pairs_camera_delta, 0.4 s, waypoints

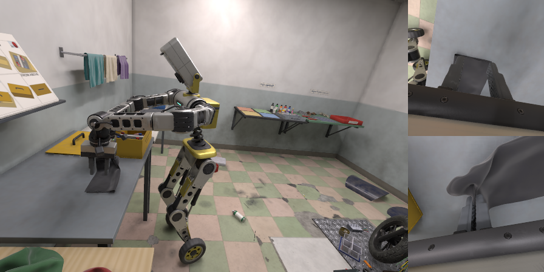R -491 117 965, -13 93 34, 17 36 -92, 4. L -409 138 730, -20 92 34, -95 -10 -29, 39. Base. Camera 1400, 13 -93 -35

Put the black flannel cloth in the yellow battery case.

R: position x=+14 y=-151 z=-43 rotation rx=-1.5 ry=+0.7 rz=+1.7 grip=-4 | L: position x=+0 y=+0 z=+0 | base forward=+0 left=+0 turn_left=+0.0
